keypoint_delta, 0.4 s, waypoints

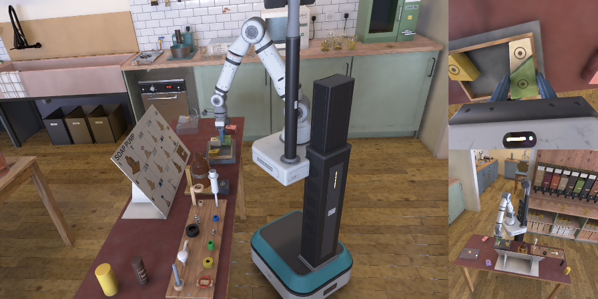R -77 785 1440, 1 100 0, 16 0 99, 51. Base. Camera 850, -5 51 86, 100 9 0

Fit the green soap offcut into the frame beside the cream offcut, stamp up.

R501510501502500505500500495 B500500500
